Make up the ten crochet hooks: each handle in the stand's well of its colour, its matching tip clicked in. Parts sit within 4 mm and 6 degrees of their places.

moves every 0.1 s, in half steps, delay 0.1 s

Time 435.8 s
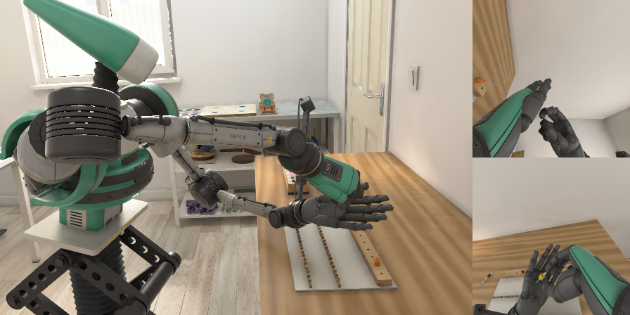C516 R548580457509569572594518471021t515529624i524565625m507565625r490541566l479539560e448527387 L550578456499428431405479524030t555396574i527356596m505347602r482356598l460378585e472613556

R510518517
R505518519
R502518518
R495514517
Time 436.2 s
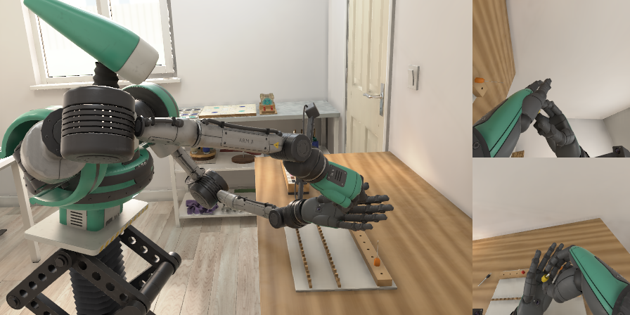C516 R551584461509569572594518471021t515529624i524565625m507565625r490541566l479539560e452527390 L550578456499428431405479524030t555396574i527356596m505347602r482356598l460378585e472613556

R486506514496504499500e500486506
R476498512495506496500e490478503
R466490510493506495500e479478494
R467494508495504496500e483484495
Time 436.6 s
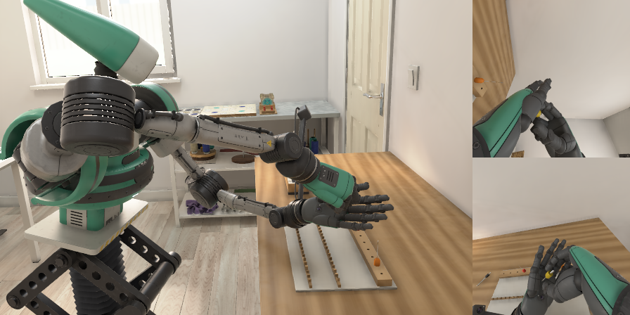C516 R547586463512571570593516468021t515529624i524565625m507566625r490541566l479539560e452524391 L550578456499428431405479524030t555396574i527356596m505347602r482356598l460378585e472613556

R486498507i500499500m499499500
R504504506m499498500
R509508506499500502500
R507508505i499499500
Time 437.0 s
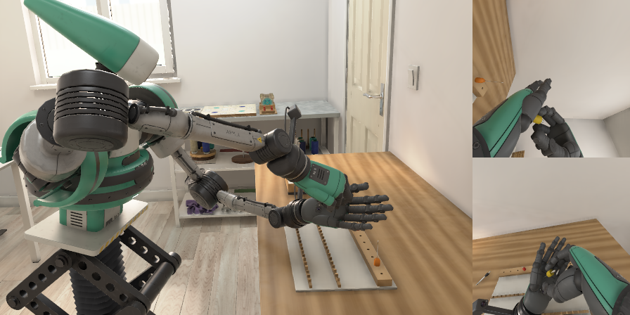C516 R545585464514571568593514466022t515529624i524565625m506566626r490541566l479539560e450522391 L550578456499428431405478523030t555396574i527356596m505347602r482356598l460378585e472614557

R502504505i499499500m500498499
R499502504
R499502502i500498500m501498499
hold
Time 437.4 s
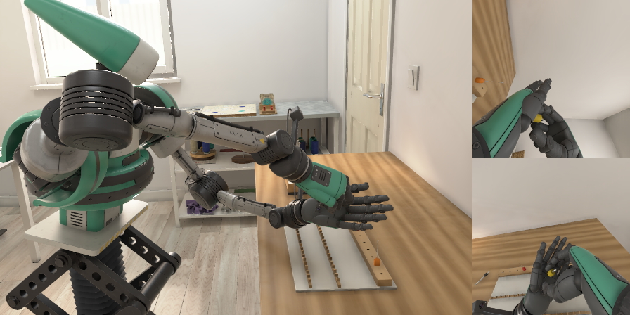C516 R546587465514572568593514466021t515529624i523565625m506565625r490541566l479539560e451522392 L550578456499428431405478523030t555396574i527356596m505347602r482356598l460378585e472614557

hold
Ri500499500
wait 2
Rt500504500m499500500
Rt500505500
Rt500505500
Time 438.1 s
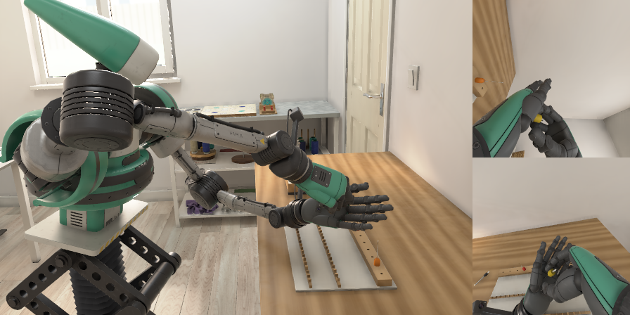C516 R546587465514572568593514466020t515530624i524564626m506564625r490541566l479539560e451523392 L550578456499428431405478523030t555396574i527356596m505347602r482356598l460378585e472614557

Rt500505500
Rt500505500m501500500
Rt500504500
Rt500504500
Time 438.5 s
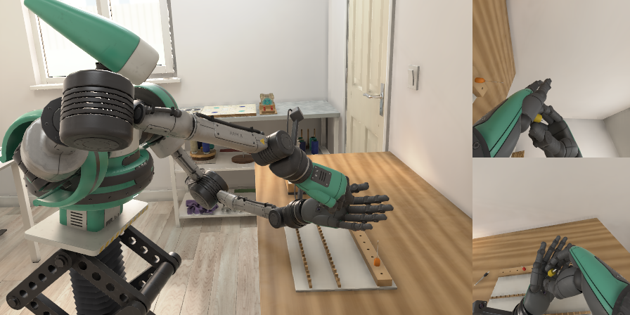C516 R546587465514572568593514466014t515535624i524564626m506565625r490541566l479539560e451523392 L550578456499428431405478523030t555396574i527356596m505347602r482356598l460378585e472614557

Rt500504500
Rt500504500
Rt500501499i500498499m500499500
Rt501506497i499495499m499496499r500500499l500501499
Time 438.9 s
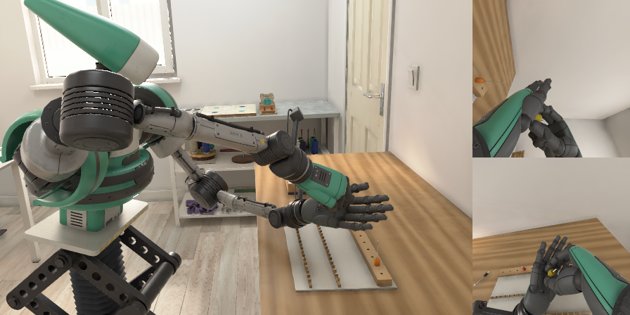C516 R546587465514572568593514466009t515541625i524564626m507565625r490541566l479539560e451523392 L550578456499428431405479523030t555396574i527356596m505347602r482356598l460378585e472614557

Rt502512494i499492497m499493497r500500497l500500497
Rt502518492i498489497m499490496l501500497
Rt502516493r500500497l501500497
Rr500500497l501501497
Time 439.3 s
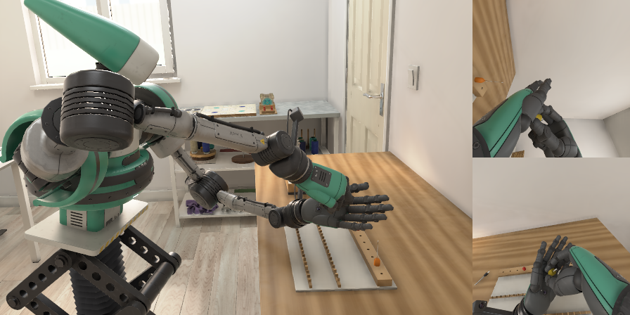C516 R546587465514572568593514466002t515545622i524562625m506563624r490541563l479539557e451523392 L550578456499428431405479524030t555396574i527356596m505347602r482356598l460378585e472614556

Rm500493497
Rr500500497l500500498
Rt502514494r500500497l500500498
hold
hold
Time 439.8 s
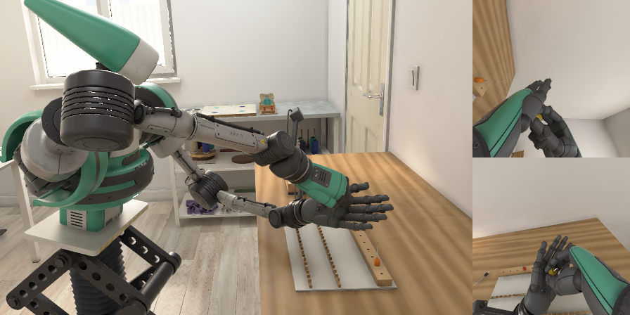C516 R546587465514572568593514466001t515546622i523561625m505562624r491541559l479540554e452523392 L550578456499428431405479524030t555396574i527356596m505347602r482356598l460378585e472614556

R499492493r499501498l500501499
R499490491
R501488487
R501486487r500501499l500501499 L501506503503500499500
R501486487 L498512499514504497500
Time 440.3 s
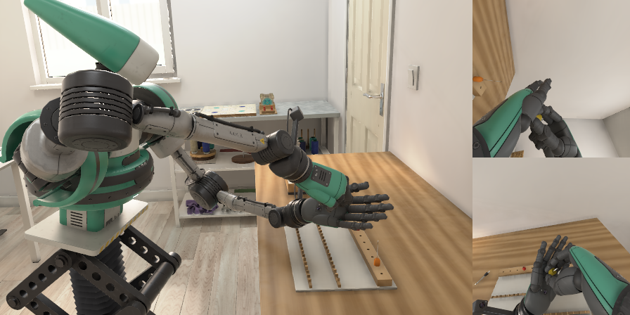C516 R546586465513572568593515467001t515545622i523561625m505562624r490541557l479541552e451523392 L549578455499427431405479524030t555396574i527356596m505347602r482356598l460378585e472614556

R501486487 L496520494526506495500
R503486488 L494526493533508494500
R502486490 L494530493533508494500
R502486490 L496526499523506496500t498499500
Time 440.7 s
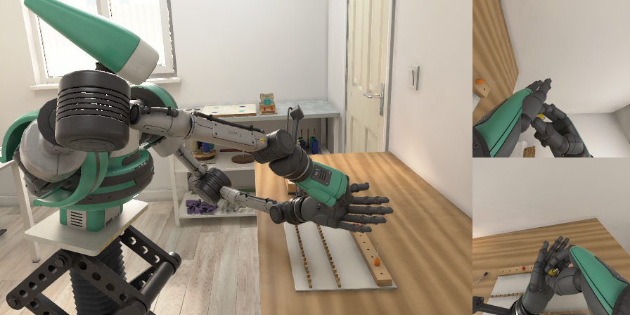C516 R545586464513572568593515467002t515545622i523561625m505562625r490542556l478541551e450523391 L548579453495436424405479524030t555396574i527356596m505347602r482356598l460378585e475611560

R504484491
L504508512490496503500t500499500
L508498518474492507500t500499500
R502484490 L508496523467492508500
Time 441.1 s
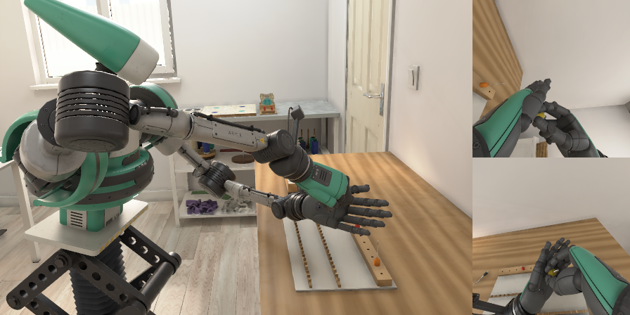C516 R545586463513572568593516467002t515545623i523561625m505562625r490542556l478541551e450523391 L548581451491445417405478524029t554396574i527356596m505347602r482356598l460378585e477609562

L510496523467492508500t500500501
Rt502516493i499490497m501491496r500501499 L511498526468490509500t500500501
L510498528468490509500
R503488488 L512498530467492508500t502501500
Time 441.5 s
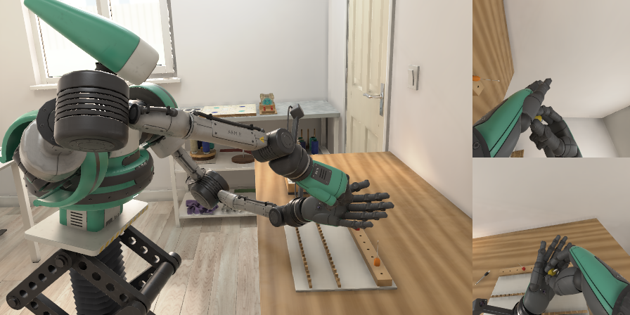C516 R545585464513572568593515467002t515545623i524561625m505562625r490542556l478541551e450523391 L549576455499426433405479524029t556396575i527356596m505347602r482356598l460378585e472614555

R503488486 L510498530469492507500
L509502525481494505500t500500499
L506508517t499499500
L502514505513502499500
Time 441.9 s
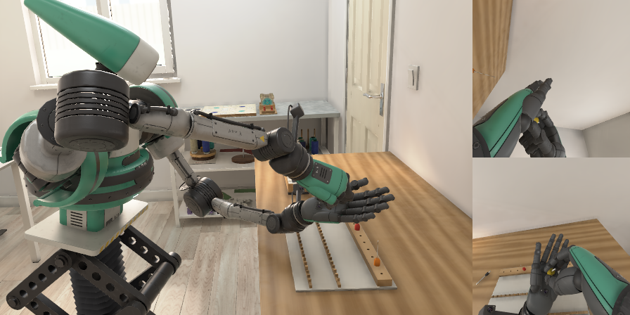C516 R546585464513572568593515467002t516544623i525561626m506562625r490543556l478541551e450522391 L551574459507413450405479523030t557397574i527356596m505347602r482356598l460378585e467617548

Rt502517492i496487495m500496498 L497516492528508494500
Rt505514494i496485495m500498500 L493514484536510491500
Rt503513494i497488496 L491512484533508492500
Rt502512495 L494506489521504496500
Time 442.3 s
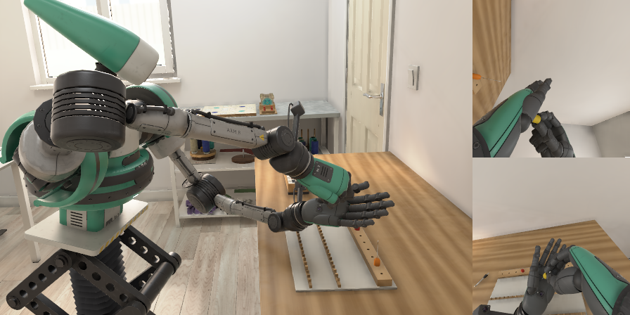C516 R546583462514572568593514466000t515549621i524560625m506556622r490543556l478541551e449522390 L551577458503420441405479523029t556396574i527356596m505347602r482356598l460378585e470615554

hold
hold
Rt502513494 Lt499500500
hold
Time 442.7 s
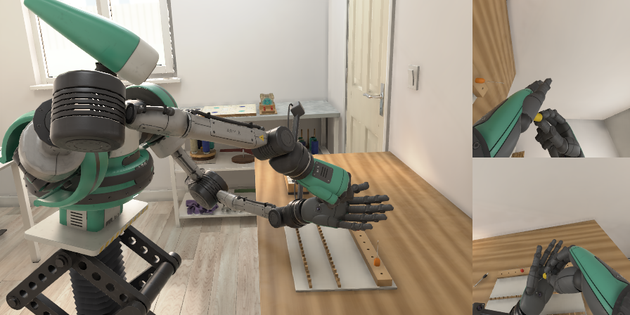C516 R546584462514572568593514466000t515549621i524559625m506556623r490543556l478541551e449522390 L550578456500428431405478523029t555396574i527356596m505347602r482356598l460378585e472614557

hold
R498498499t501506497i499495498m500498499 Lt499500500
R497494497t500499500i500499500m500499500 Lt500499500
R497488492i500501500m500501500 Lt501500500
R497482486t500498500i500502500m500503500 L500500500
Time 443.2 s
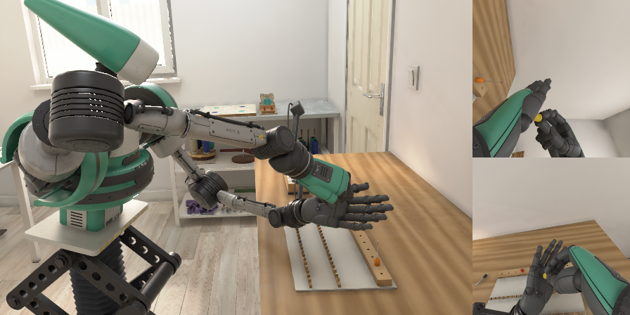C516 R546583461514572568593514466000t515549621i524559625m506556622r490543556l478541551e449522390 L550578456500428431405478523029t555396574i527356596m505347602r482356598l460378585e472614557

R495478481t500496500i500504500m500504500r500500501
R496478479t500485502i500507500m500509502r500499502l501498503
R497480481t500484502i500505500r500498506l500498505
R497484486t500486502i500502500m500505502r500499504l500499504
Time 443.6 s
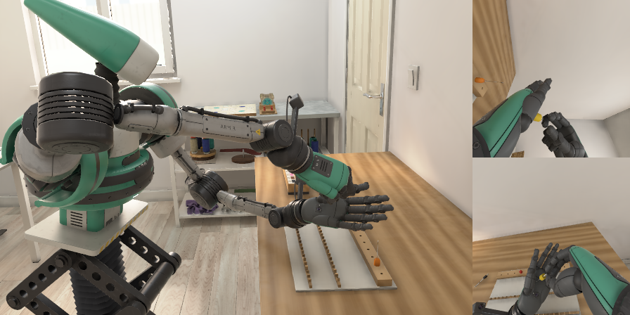C516 R545579457514572568593514466008t515541622i524565625m506562624r490542557l479540552e446522388 L550578456500428431405478523029t556396574i527356596m505347602r482356598l460378585e472614556

R497492492t500492501i500499500m500500501r500499506l500500502
Rt500496501m500499501r500499505l501500502 Lt499500500
hold
Rl500500502
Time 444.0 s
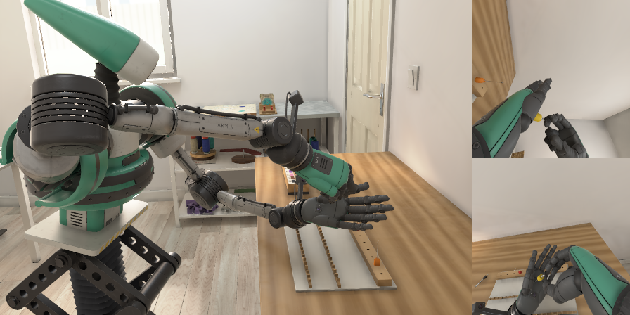C516 R544577456514572568593514466020t515530624i524565625m506565625r490540564l479540556e444523386 L550578456500428431405478523029t555396574i527356596m505347602r482356598l460378585e472614556

Ri500501501r500500501
Rt515505500i501512502m500506502r500500502l500500501
Rt539522492i503540497m501528505r499500516l500499505 Lt501500500
Rt549541477i502558486m500559497r496526548l497506530
Rt537554462i501559476m498572482r493577547l488541546
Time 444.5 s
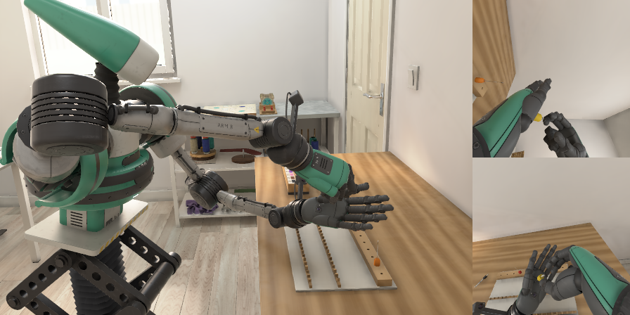C516 R544577456514572568593514466026t531535624i525579627m506573628r490539569l478539559e444523386 L550578456500428431405478523029t555396574i527356596m505347602r482356598l460378585e472614556

R500498500t504557455i500538478m497559473r493598518l479576526
Rt491537470i500520484m498532478r496577489l483576498 Lt499500500
Rt493516485i500505495m499508494r499537480l494538489
Rt498503496i499493505m500495504r500512490l499511492
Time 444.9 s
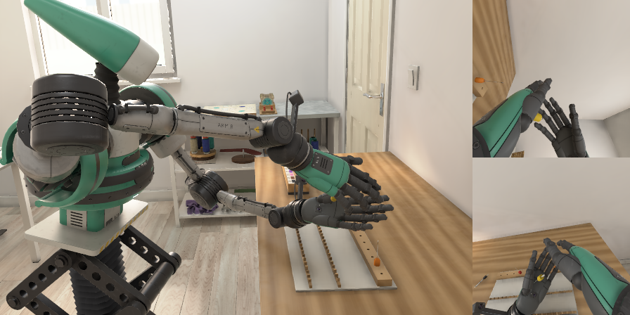C516 R545577456514572568593514466031t563598578i527638602m504649607r483632609l460606598e444523386 L550578456500428431405478523029t556396574i527356596m505347602r482356598l460378585e472614556

Rt503499500i498470514m500477514r501494503l500498501
Rt503496504i497452508m500455512r502468514l504485506
Rt504496504i498454499m501446501r503447509l507466506
Rt502496504i499470491m500458492r503449498l508462500
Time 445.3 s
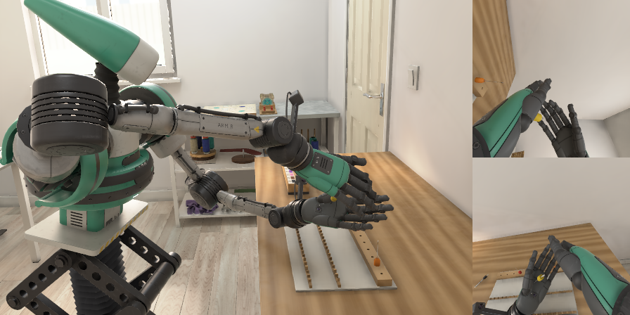C516 R545577456514572568593514466003t562600576i524610614m504626619r484631608l460612594e444523386 L550578456500428431405478523029t555396574i527356596m505347602r482356598l460378585e472614556

Rt502498501r502470493l505471494
Rt500499501r501489496
Rr500496498l501494497
R499500502l501497498
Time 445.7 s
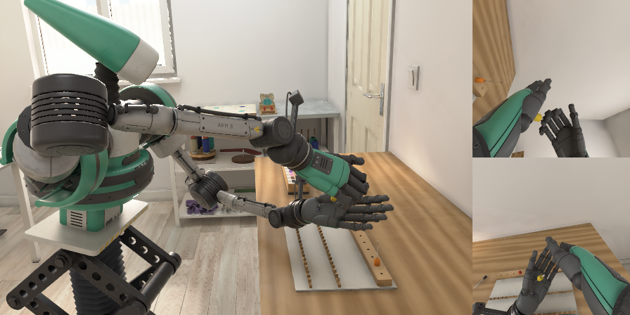C516 R545577456514572568593514466000t565596579i523581605m504585611r487581607l468572593e444523386 L550578456500428431405478523029t555396574i527356596m505347602r482356598l460378585e472614556

R500500511502500501500 L499498497492502503500
R500502522502500505500 L500498496486504509500
R503510531504500510500 L499496493480504513500
R502518538505498515500 L499496493476504516500
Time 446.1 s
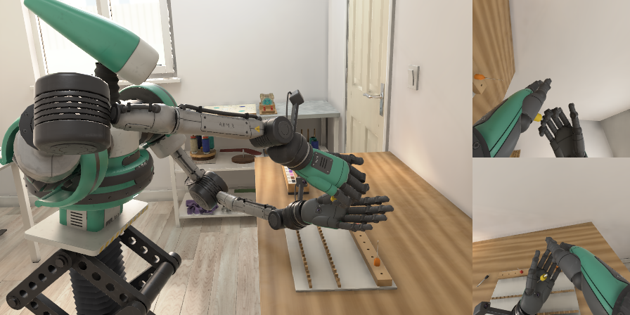C516 R545577458513571569593516466000t564596580i523581605m504584611r486579606l469569591e445522387 L550578455501424435406477526029t555396574i527356596m505347602r482356598l460378585e471614555

R503524531506498513500 L499496491474504517500
R500526522504500510500 L499494491474504516500
R499522513503500508500 L497494492478504513500
R499514508 L498494495482504512500
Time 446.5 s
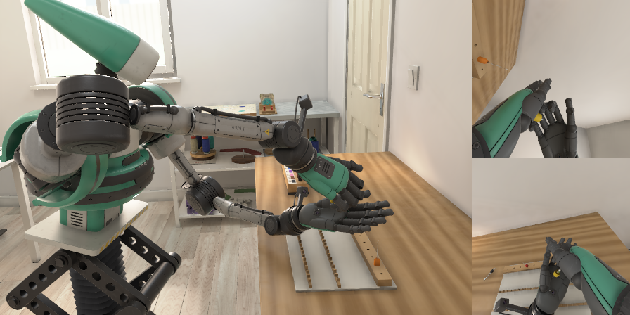C516 R545582464506570571591526468000t564596580i523581605m504584611r486579606l469569591e451524391 L550577454509414449410471533029t555396574i527356596m505347602r482356598l460378585e469616549

L500496496
R500502500500500500500
L498500499498500499500
hold
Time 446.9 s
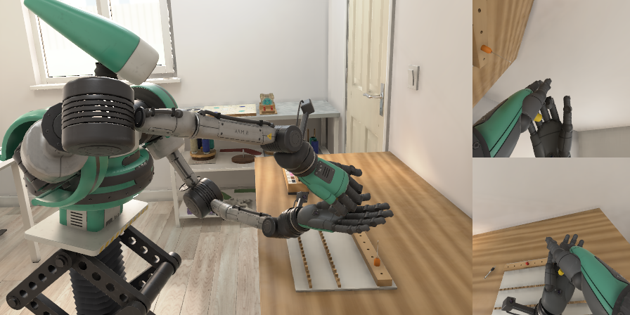C516 R545584465504569572591528468000t564596580i523581605m504584611r486579606l469569591e452525391 L550576454513411456412469537029t555396574i527356596m505347602r482356598l460378585e468616546

L500498500500500500500
hold
hold
hold
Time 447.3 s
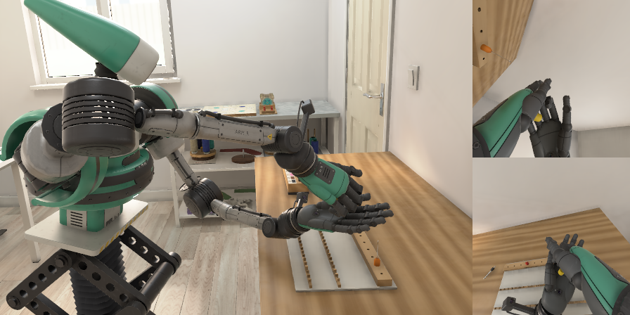C516 R545584465504569572591528468000t564596580i523581605m504584611r486579606l469569591e452525391 L550576454513411457412469537029t555396574i527356596m505347602r482356598l460378585e468616546

R492500503502500501500
R486502507504498501500
R483502510503498503500
R483502510503498503500
R483500510505498504500
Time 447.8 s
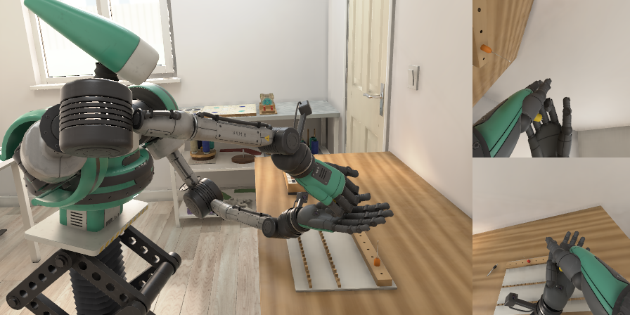C516 R542585467503568573590530469000t564596580i523581605m504584611r486579606l469569591e451525391 L550576454513411457412469537029t555396574i527356596m505347602r482356598l460378585e468616546

R482500508507498503500
R481500503511496500500
R481502499516494498500m501499500
R481504494519492497500
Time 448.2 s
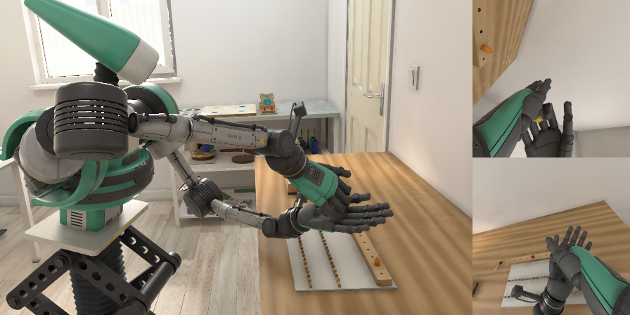C516 R539585468500564577591532473000t564596580i523581605m504585611r486579606l469569591e449526388 L550576454513411457412469537029t555396574i527356596m505347602r482356598l460378585e468616546

R483504493519494497500
R490502494512496498500
R494502498
Rm499498500
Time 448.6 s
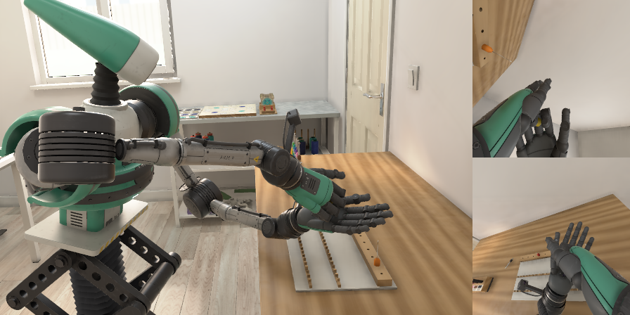C516 R536585468498555583592533480000t564596580i523581605m506585611r486579606l469569591e446533383 L550576453513411457412469537029t555396574i527356596m505347602r482356598l460378585e468616545

Rm498498500
hold
hold
R504502501496502505500i499487493m499499500r501486492l501489493
